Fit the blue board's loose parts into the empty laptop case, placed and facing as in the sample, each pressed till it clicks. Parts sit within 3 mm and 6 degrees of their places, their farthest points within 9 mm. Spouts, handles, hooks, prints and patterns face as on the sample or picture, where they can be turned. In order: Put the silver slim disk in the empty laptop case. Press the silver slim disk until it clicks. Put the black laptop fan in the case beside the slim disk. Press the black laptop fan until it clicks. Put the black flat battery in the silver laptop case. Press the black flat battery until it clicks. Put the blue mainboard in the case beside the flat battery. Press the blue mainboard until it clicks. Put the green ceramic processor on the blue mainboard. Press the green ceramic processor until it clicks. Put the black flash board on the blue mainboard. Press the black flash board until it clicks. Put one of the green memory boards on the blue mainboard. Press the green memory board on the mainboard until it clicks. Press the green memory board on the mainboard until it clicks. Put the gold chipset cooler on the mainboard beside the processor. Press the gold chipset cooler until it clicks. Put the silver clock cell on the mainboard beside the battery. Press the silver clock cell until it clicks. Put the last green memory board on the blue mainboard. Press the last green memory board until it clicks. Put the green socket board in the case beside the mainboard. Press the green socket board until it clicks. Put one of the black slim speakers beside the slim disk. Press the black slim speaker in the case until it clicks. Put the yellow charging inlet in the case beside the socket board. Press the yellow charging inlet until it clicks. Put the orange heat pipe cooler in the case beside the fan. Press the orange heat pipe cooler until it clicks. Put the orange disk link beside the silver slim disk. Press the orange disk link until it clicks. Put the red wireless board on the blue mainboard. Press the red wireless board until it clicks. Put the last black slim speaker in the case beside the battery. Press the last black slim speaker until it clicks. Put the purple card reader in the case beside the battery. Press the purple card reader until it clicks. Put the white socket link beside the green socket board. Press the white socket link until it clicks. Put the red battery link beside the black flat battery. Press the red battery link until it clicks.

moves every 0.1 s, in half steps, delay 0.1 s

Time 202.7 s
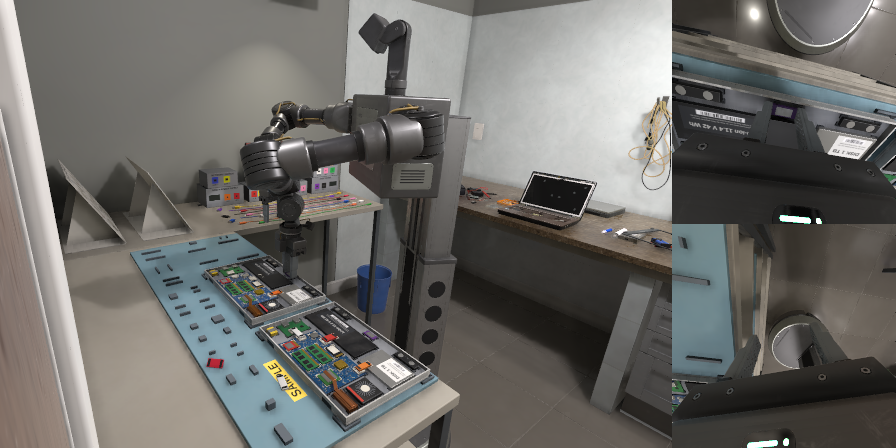C518 R445621616500600500551500586070e450523669 L473635523499600499561500421033e464540469

L500502500498500501503
L500498500
L500492500
L500490500
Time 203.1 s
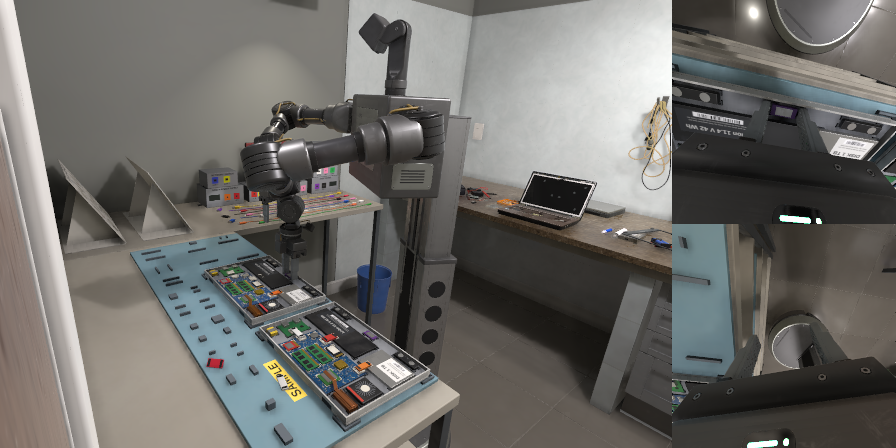C518 R445621616500600500551500586070e450523669 L473636523499600498561499421038e464541470

hold
hold
hold
L500500500500500500480
